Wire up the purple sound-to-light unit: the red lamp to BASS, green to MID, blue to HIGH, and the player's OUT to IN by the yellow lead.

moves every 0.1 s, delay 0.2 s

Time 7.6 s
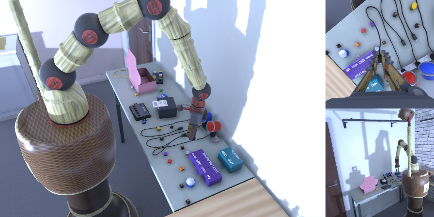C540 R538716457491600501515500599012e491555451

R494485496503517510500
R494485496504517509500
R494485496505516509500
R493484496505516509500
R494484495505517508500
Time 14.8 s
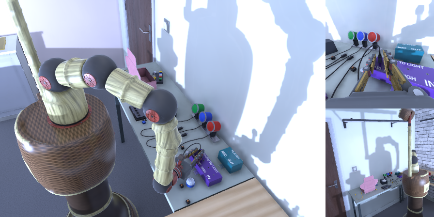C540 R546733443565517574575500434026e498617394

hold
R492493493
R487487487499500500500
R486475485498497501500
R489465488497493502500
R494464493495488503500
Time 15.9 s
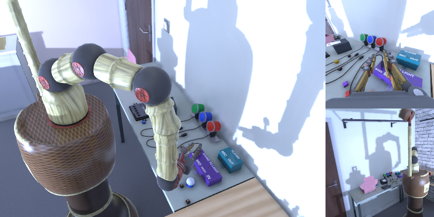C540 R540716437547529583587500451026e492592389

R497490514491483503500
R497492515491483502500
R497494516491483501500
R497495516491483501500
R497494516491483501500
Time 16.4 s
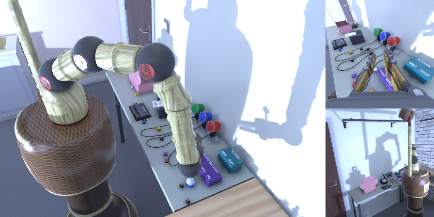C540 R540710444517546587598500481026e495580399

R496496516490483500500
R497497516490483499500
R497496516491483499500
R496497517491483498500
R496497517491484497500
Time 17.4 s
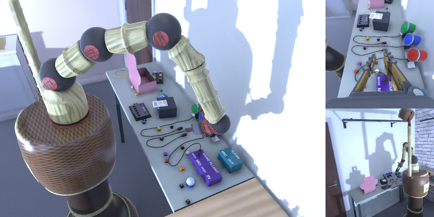C540 R538708461471573561591500542026e499569427

R495497517492483494500
R495497517493484494500
R494498518493484494500
R494498517494483493500
R494498517494483492500
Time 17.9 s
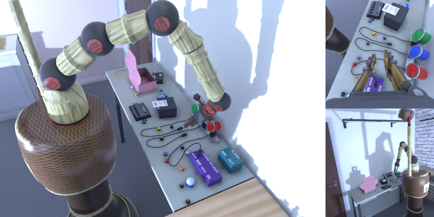C540 R536708470463584539573500568026e498564443

R494498517495483492500
R493497518495484492500
R493498517495484492500
R493498517496483492500
R494499516497483491500
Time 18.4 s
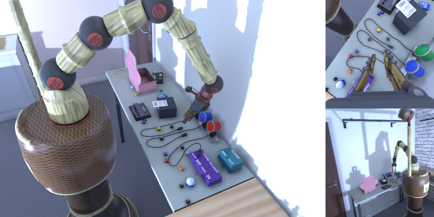C540 R533708480466592519548500588026e493559457

R493500516497484491500
R493500516498484491500
R493501515499483491500
R494503514499483491500
R493505514499483491500
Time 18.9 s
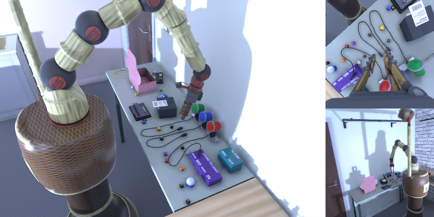C540 R530708489478598504519500598026e487554468

R494506513500483490500
R494506512501484490500
R493508510502484491500
R495510509502483491500
R495514507503483491500
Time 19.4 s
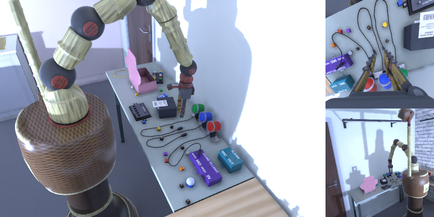C540 R527712496495600499488501599026e481551476

R496517506504484491500
R496523504504485492500
R497529502504486493500
R498531500502490495500
R500528498
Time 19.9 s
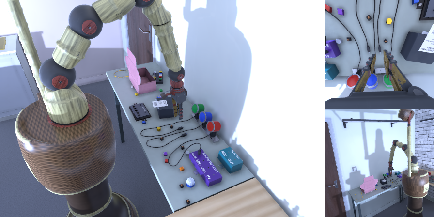C540 R525721501511599505458500591026e480555479

R500521499501499499500
R499514499
R498506498
hold
hold
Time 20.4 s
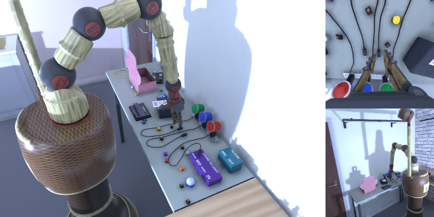C540 R525735501515599508450501587026e484566481

hold
R500499499
hold
hold
hold
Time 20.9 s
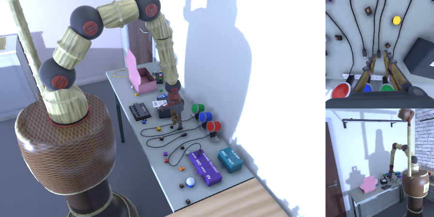C540 R525735501515598508450500587026e484567481

hold
R499499499
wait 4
R499499498
R499499497
hold
hold
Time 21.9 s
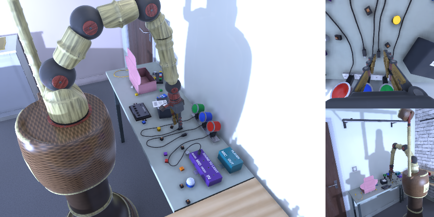C540 R525735501515598508450500587026e484567481

hold
R500506498500501500494
R501513497
R501516497
R502514498
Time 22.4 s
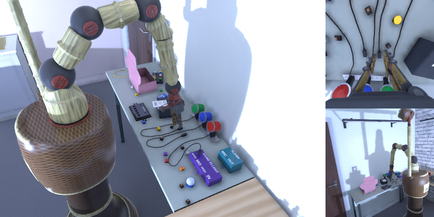C540 R525737500515599508451500587026e484568481

R500512497
R499509498
R499504499
hold
R499503498500501500481
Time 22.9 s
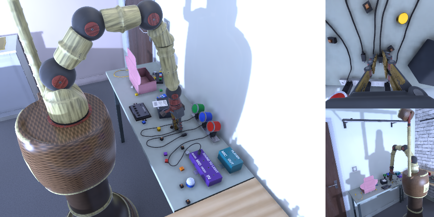C540 R526744500515599508451500587019e486575481

hold
hold
hold
hold
hold
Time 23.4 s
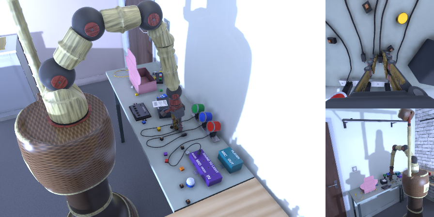C540 R526744500514599508452500587019e486576481

R499502497
hold
hold
hold
hold
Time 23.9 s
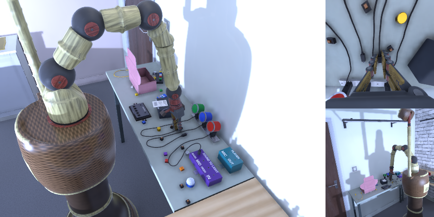C540 R526744500515599508452500588012e486576481

hold
R499491497
R498479497
R496464497
R492456495500501500500
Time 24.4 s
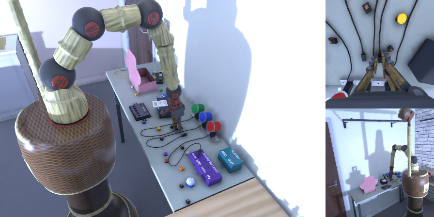C540 R526742500515599508452500588012e486575481

R488449494500504500500
R485447493500506501500
R486445492500508501500
R488445492500511500500
R492444492499514500500
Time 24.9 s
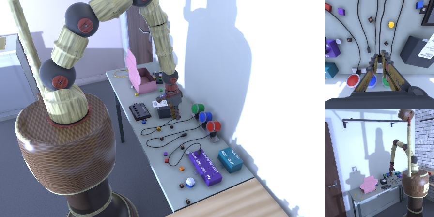C540 R521717498516598508457500590012e478553478

R497444492499516501500
R502445493500518501500
R506446493500520501500
R509446492499520501500
R511447491499520501500
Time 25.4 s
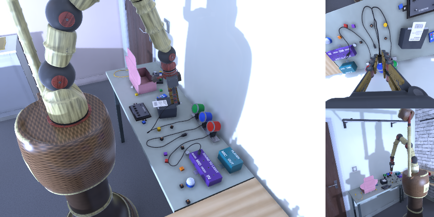C540 R519688494518598503484500599012e459531469

R513447492500520500500
R515447492500519500500
R517447492500519500500
R518449491500520501500
R520451490501519503500
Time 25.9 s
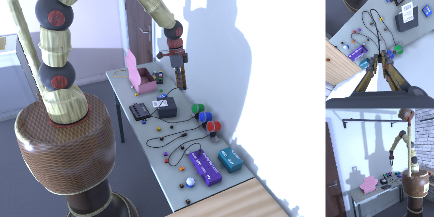C540 R526661490517598497520500598012e445520462

R523453488502519505500
R524457485503518506500
R525462482504517507500
R527466479505516508500
R528470477506516509500
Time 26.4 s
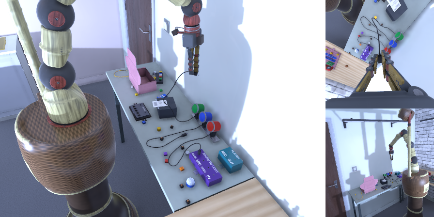C540 R537636485508600496552499586012e443517457

R528476475507515509500
R529481474508515509500
R530485472509515508500
R530489471509515507500
R529494469509515507500
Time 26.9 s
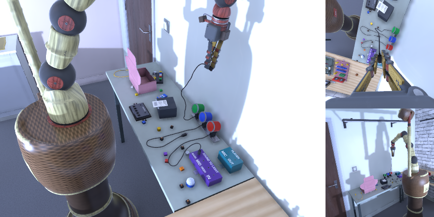C540 R553623472492599509574500567012e457522451

R528497469510515506500
R528500469511515505500
R528502469510515505500
R528503470510515505500
R527504470511515504500
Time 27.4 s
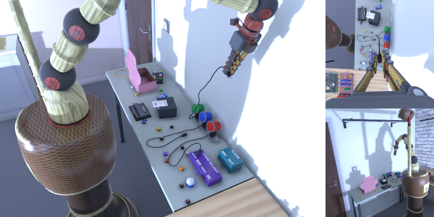C540 R570621455485594530590500544012e474533440

R526509471512515503500
R523515472512515502500
R519523476512515501500
R514531482511515501500
R506537489512516500500
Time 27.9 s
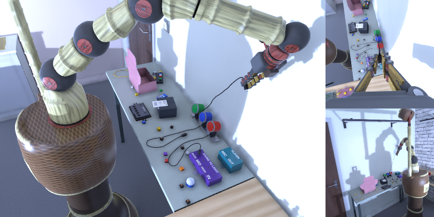C540 R584627439490584553598500518012e488549425

R500541495512516500500
R495541500512515499500
R493542502511515498500
R493543503511515498500
R493544503512515497500
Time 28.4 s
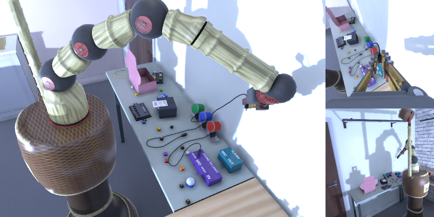C540 R587648435507570571600500490012e490556415

R492547503513514497500
R491550503513514496500
R489552503513512495500
R487552503513510494500
R483552502513507494500
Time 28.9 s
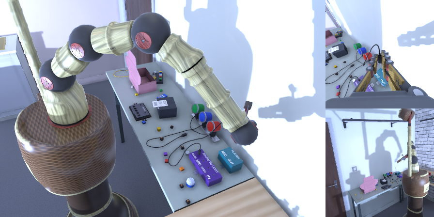C540 R584674436530551581594500465012e491564408

R478550501513505494500
R471546498513503494500
R465541496511502494500
R458534494509501495500
R454529493507500497500
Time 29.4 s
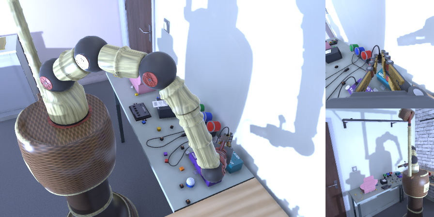C540 R573700435543527586590500456012e495588399

R457530493504500498500
R466532495502499499500
R479531497
R491528499
R497521500
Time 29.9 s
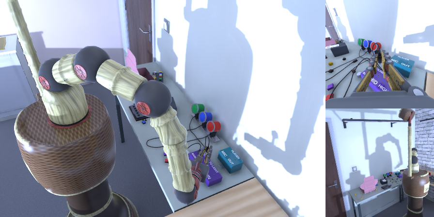C540 R553718432544516588590500455011e492606389

R498513501
R498505501
R498500500
R499498500
hold
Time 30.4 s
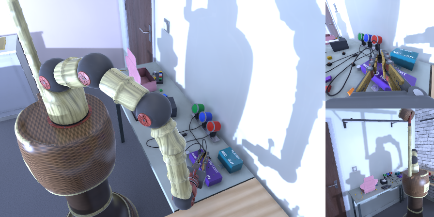C540 R552727432544517588590500456011e493616388

hold
hold
R498498501
R498498502
hold
hold
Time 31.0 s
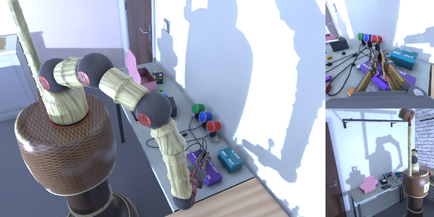C540 R552727432544517588590500456011e493615388

hold
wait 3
R498502500501500499500
R498507499501500498500
R498508499
R498506500
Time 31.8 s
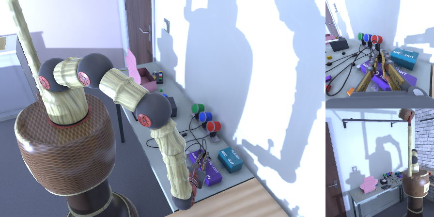C540 R552728432544516589590499456011e493616388

R499505500
R498506501
R498507501500501500500
R498511501
R499512500
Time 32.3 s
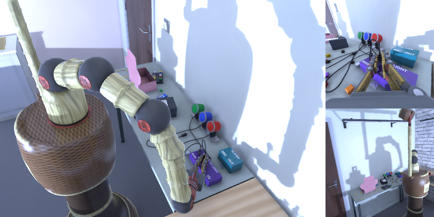C540 R552731432544514589590498456011e493622388

R499513500
R499512500
hold
hold
R499503500
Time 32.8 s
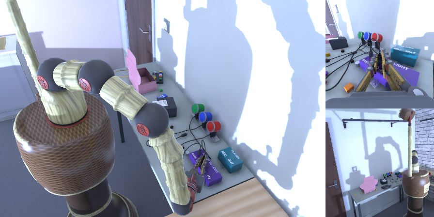C540 R551733432544512589590498456011e492626388

R499498500
R499496500
hold
hold
R499497500500500499514
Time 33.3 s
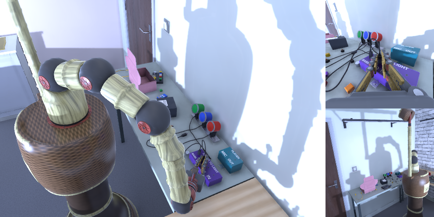C540 R551733432544515588590500455011e492623388

R499498500
hold
hold
hold
hold
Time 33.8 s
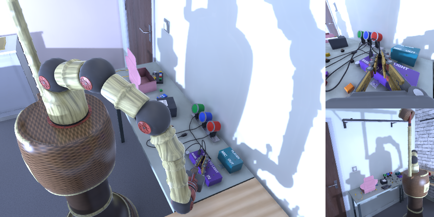C540 R552733432544515589590499456014e492623388

hold
hold
hold
R494494492
R490487483499500500500
R490474481498497501500
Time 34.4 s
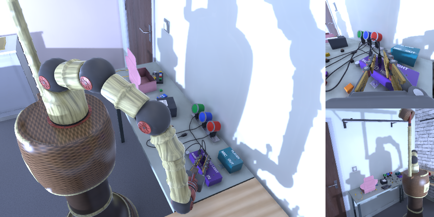C540 R551733432544515589590499455026e492623388

R493463485496493502500
R496463493493488503500
R498468500491485503500
R498475506490483503500
R497480510490482503500
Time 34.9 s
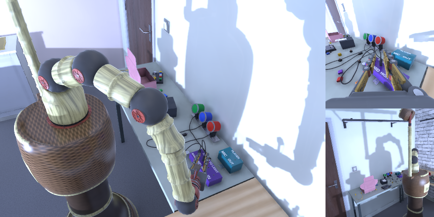C540 R548719424533523592594499466026e490608384

R497485513490483502500
R497488515489483501500
R496491516489483500500
R496492517490483500500
R495494518490483499500
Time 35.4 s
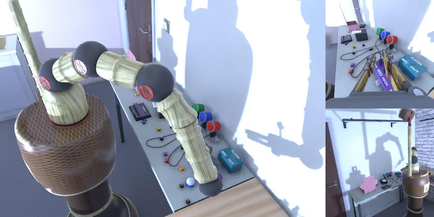C540 R547711430503542591600499497026e494594392

R496495518489484498500
R496495517489484498500
R495495518490483498500
R495497518490483497500
R496497518490484496500
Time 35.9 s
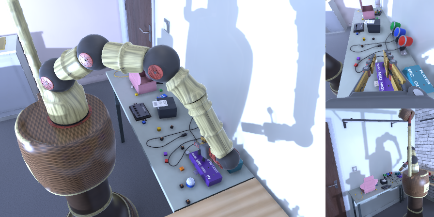C540 R546709439478558578596499527026e498586406

R495497519491484495500
R494497519491484495500
R494496519491484494500
R494497518491484494500
R494497518492483494500
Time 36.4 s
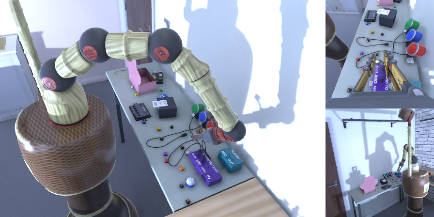C540 R544708449463573557584499555026e500579421

R494497519493483493500
R494497519493484492500
R493498519493484492500
R493497518494484492500
R493497518494484491500
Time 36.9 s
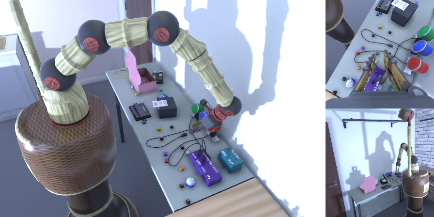C540 R541708459459585534563499578026e498571437

R493498518495484490500
R492498518495484490500
R492498518496484491500
R492498518496483491500
R492500517497483490500
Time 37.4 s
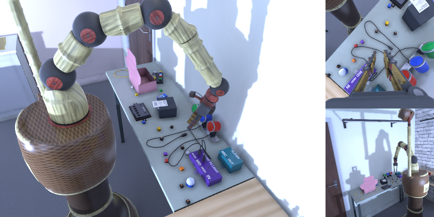C540 R538707470468594512534500594026e491562453

R492501517498484489500
R492502516499484490500
R492503516499484490500
R492505515500484489500
R493506514501484489500
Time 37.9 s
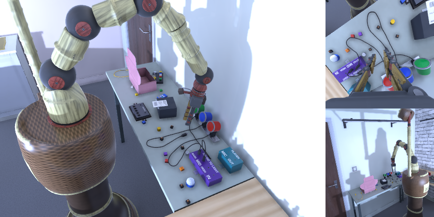C540 R535709478483599501506500600026e485556461

R493509512501484490500
R493511511501484490500
R494514509502484490500
R495517507503484490500
R496524505504484491500
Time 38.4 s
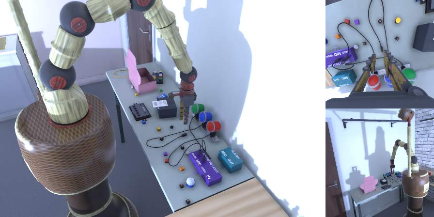C540 R532714486502600500476501597026e479554468

R496529503504486492500
R497531500503491494500
R499529499
R500522499501499499500
R499515499
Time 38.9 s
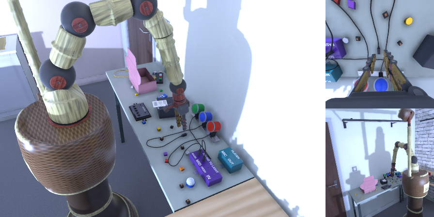C540 R530729488515599507455501589026e481562470

R499506499
hold
hold
hold
hold
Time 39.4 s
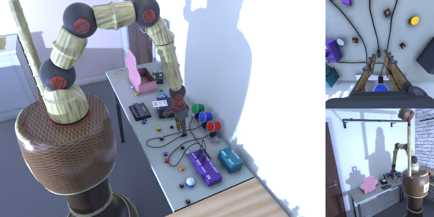C540 R530735488516598508454500589026e483569470

hold
R499499499
R499499498
hold
hold
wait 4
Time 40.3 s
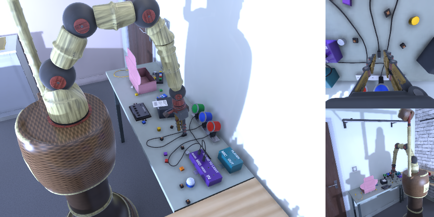C540 R530735487516598508454500589026e483569470

R500506499
R500513498
R500516498
R500514498
R500512498
R499510499
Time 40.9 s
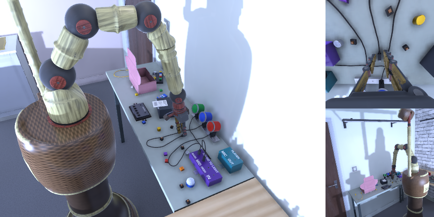C540 R531741487515599508454500589026e485573470

R498505499
hold
R498503499500501500474
hold
hold
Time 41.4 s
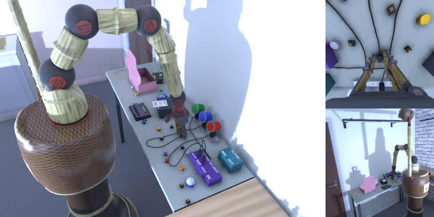C540 R531744487515599508455500589025e485577470

hold
hold
hold
hold
R499502497
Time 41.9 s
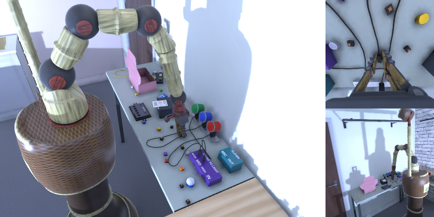C540 R531744487515599508455499589014e485577470

hold
hold
hold
hold
hold
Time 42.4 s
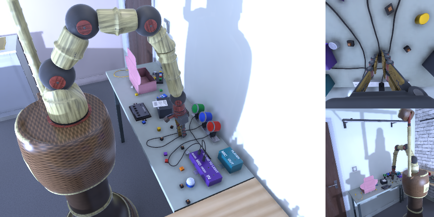C540 R531744487515599508455499589012e485577470

hold
R499491497
R498478497
R495463497
R490454495499502501500
R485449493498505503500
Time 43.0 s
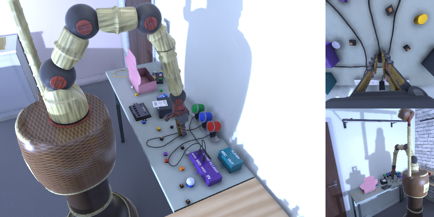C540 R531740487516598508455500589012e484573470

R482447492498508505500
R483447492497512508500
R484448492497515510500
R489452493497516511500
R494455494497516511500
